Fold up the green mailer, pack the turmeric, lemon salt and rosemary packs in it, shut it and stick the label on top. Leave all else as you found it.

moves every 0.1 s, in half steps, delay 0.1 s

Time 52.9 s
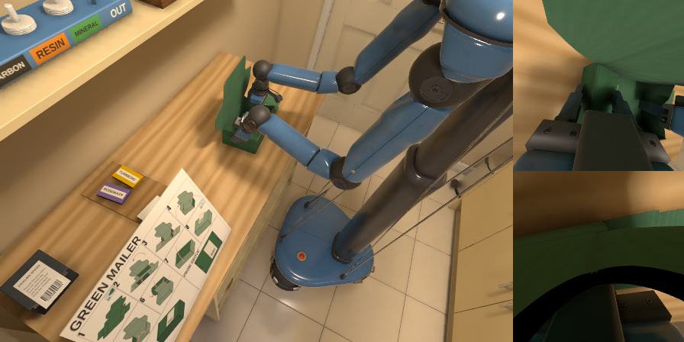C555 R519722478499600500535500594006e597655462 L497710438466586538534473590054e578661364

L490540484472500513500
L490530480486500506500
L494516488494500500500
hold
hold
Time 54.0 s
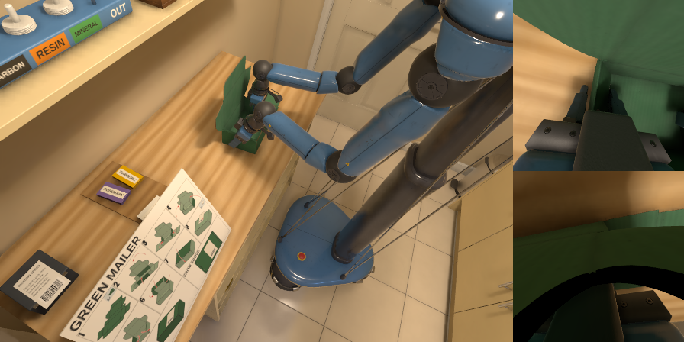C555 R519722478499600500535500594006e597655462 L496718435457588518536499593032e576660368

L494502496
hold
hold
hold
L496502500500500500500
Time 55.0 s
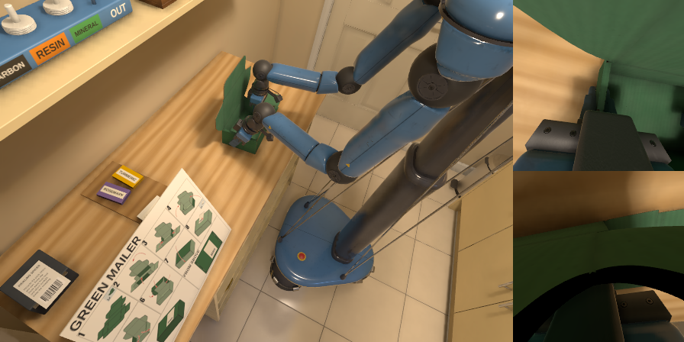C555 R519722478499600500535500594006e597655462 L495718433456588517535500594012e577660367

L496500500500500500509
L496502498494500508500
L494504494486502518500
L494508492481502526500
L494514492481500526509
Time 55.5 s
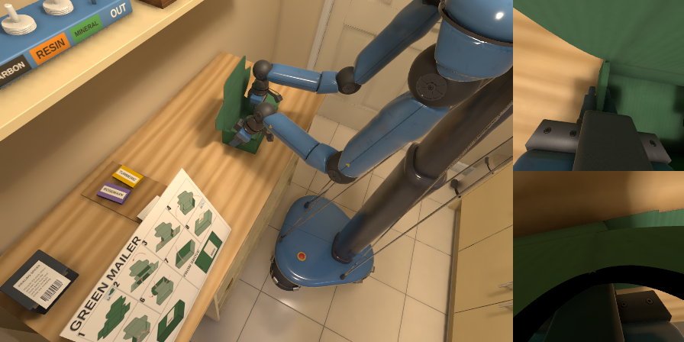C555 R519722478499600500535500594006e597655462 L495718433452587514536505593015e577660367

L496524492484498520509
L498534492488498516509
L498542492490496516500
L498548492490496514509
L500550492
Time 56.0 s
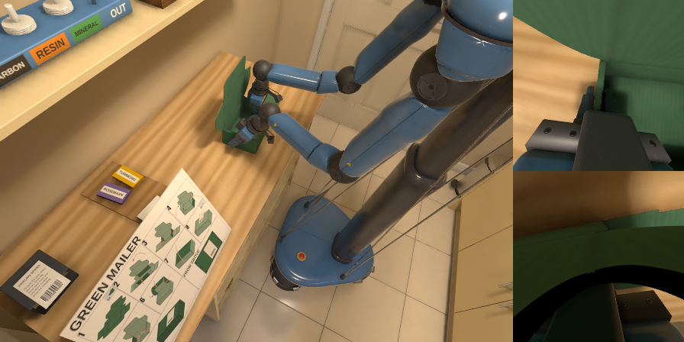C555 R519722478499600500535500594006e596655462 L494718433445583509537515592019e577660368

R494504504 L494504504500500498509
hold
hold
hold
hold
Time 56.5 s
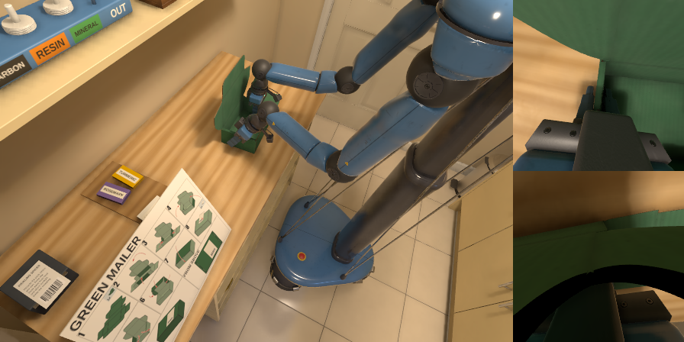C555 R518722479499600500535500594006e596655462 L493717433446584509538515591020e577660368

L500514498
L500520498
L500526498
L500532496
L500536496
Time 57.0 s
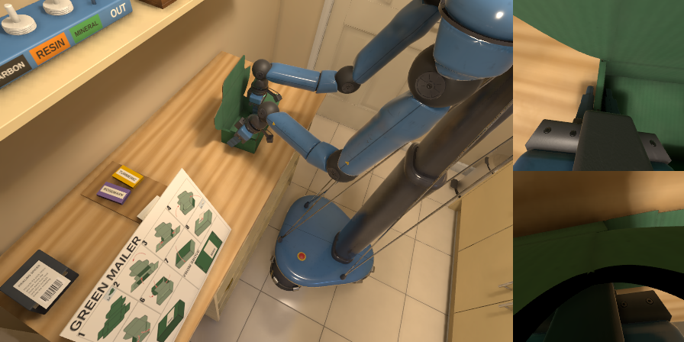C555 R519722479499600500535500594006e596655462 L493718433446584509538515591020e577660369

L498538496
L498538496
hold
hold
hold
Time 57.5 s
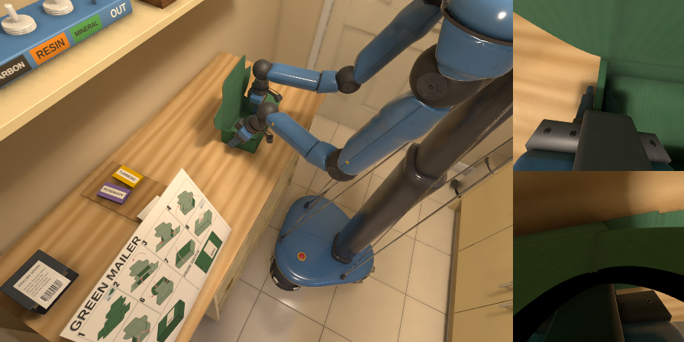C555 R519722479499600500535500594006e596655462 L494719433448585509538514591020e576660369

hold
R496500500500500500540 L498528498508498508490
R496496500500500500540 L502522500516498508500
R494492500500500500540 L504518500520496508500
R496486500500500500540 L506514498520496508500
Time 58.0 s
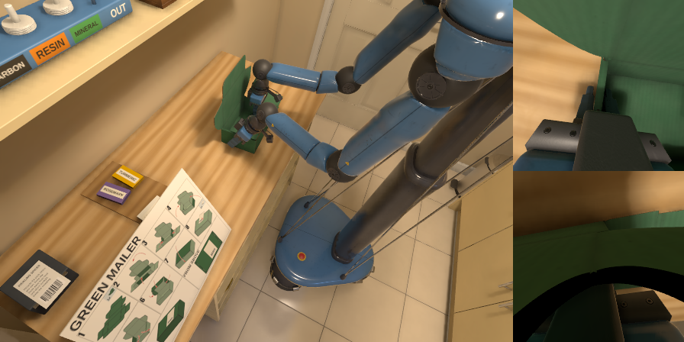C555 R519722479500600500535500594006e597655462 L494719434448585513537509592020e577660368

R502476504500500500540 L506514496514498508500
R506462510500500504540
R508442518502500506540
R509428526502500506530 L506520494502500506483
R515436544
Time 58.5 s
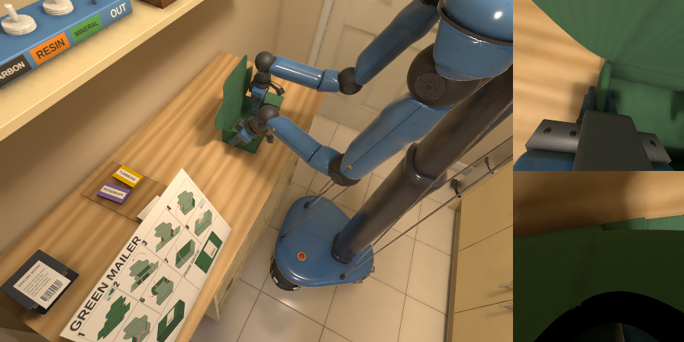C555 R520712481497600501535500594078e599656462 L494718435448583520536501593014e579661365

R523456562498500500500
R528478579494500498500
R532498587492500496500
R530520581494500494500
R523538568496500494500
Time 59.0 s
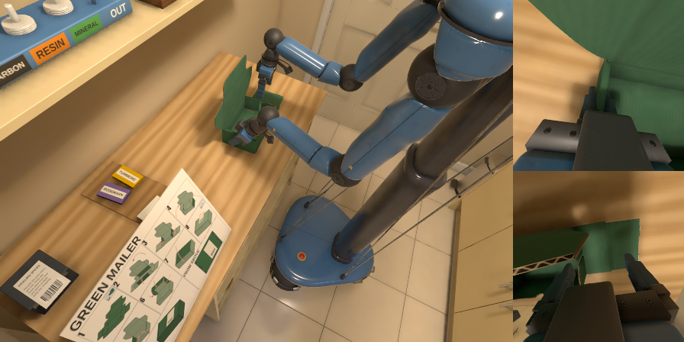C555 R526702499496600497535504594094e601656468 L494718435448583520536500593013e579661365

R517554546
R511564528500500500500
R504556516
R502542510
R500524506
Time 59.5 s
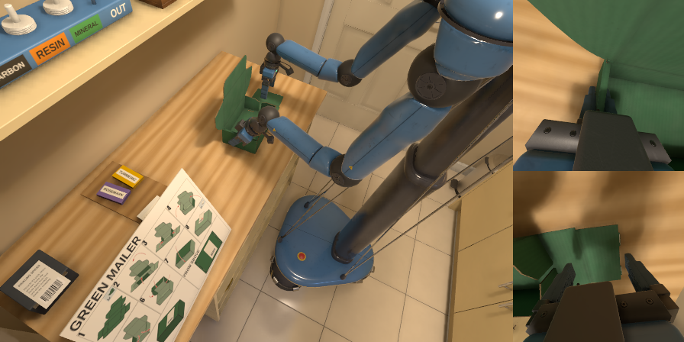C555 R531715510498600495535506593094e600655472 L494718435447583520536501593013e579661365

hold
hold
hold
R504512496500502498500
R508524492502504498500
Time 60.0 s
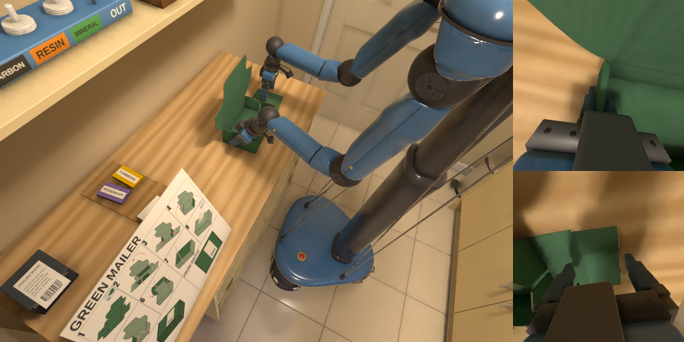C555 R531718511498600495535505593094e600655473 L494718434447583520536501593013e579661365

R504524492
R498516492
R494508490
R494504486500500500500
R494502490504500498500
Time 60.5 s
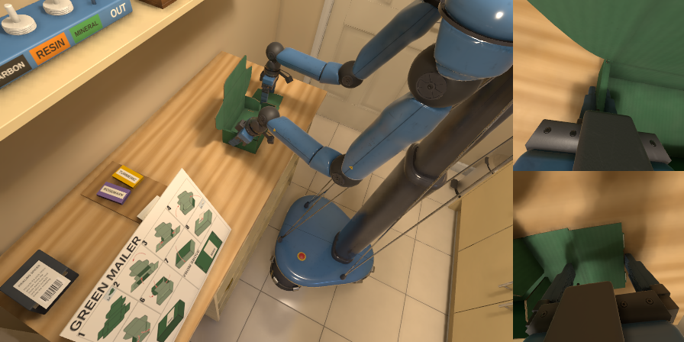C555 R532722509499600497537503593094e601655471 L494718434447583520536501593013e579661365

R496498492508500496500
R496498492510500496500
R496494492506500496500
R494480490492500502500
R494464486474500509500
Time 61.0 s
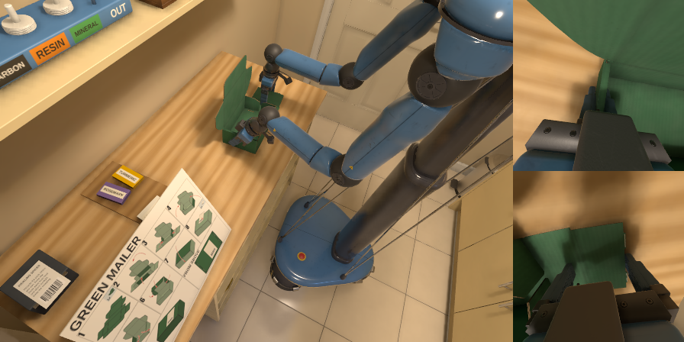C555 R532720508502600504537496593094e601656469 L494718434447583520536501593013e579661365

R492454482464500513500
R489452476464500515500
R483458462472500511500
R479468450480500506500
R475482439486498504500
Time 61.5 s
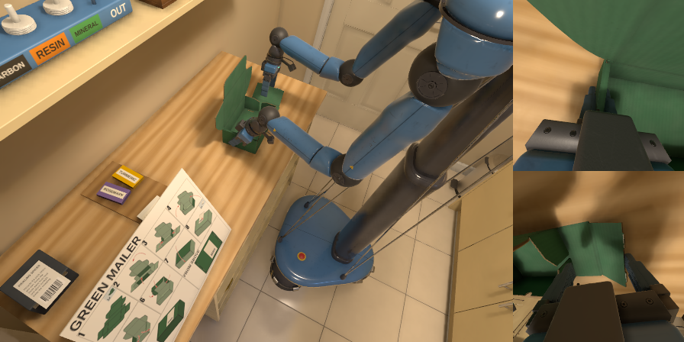C555 R530707504492598480537521591094e602655473 L494718434447583520536501593013e579661365

R473498433
R473514433494498500500
R475528439498500500500
R479536448500498498500
R483542462500498498500
